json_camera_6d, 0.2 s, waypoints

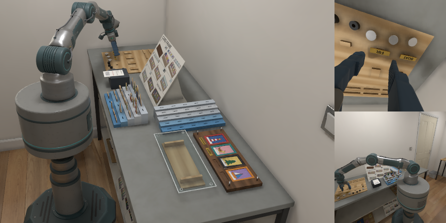R -350 -420 2416, 16 72 68, -23 -64 73, 61. Base. Camera 974, 3 -85 -52
{"arm": {"position": [-0.350, -0.420, 2.416], "rotation": [-0.958, 0.278, -0.064, -0.234, -0.636, 0.735], "gripper": 0.061}, "base": [0.000, 0.000, 0.000]}

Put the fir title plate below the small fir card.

{"arm": {"position": [-0.351, -0.411, 2.421], "rotation": [-0.958, 0.279, -0.064, -0.234, -0.636, 0.735], "gripper": 0.061}, "base": [0.000, 0.000, 0.000]}
